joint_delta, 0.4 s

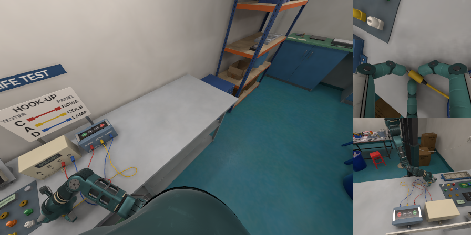R joints -77 21 92 54 -74 125, 54 510 6, -31 29 -91, 65 -63 -43, 27, tips 0 -21 137, 19 11 137, -19 11 137. Torso joints 588. Base. Camera 108 15 682, 66 12 -74, 18 -98 0

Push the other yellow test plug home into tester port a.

R513498539507475522499t500500500i501501500m500500499 B500500500
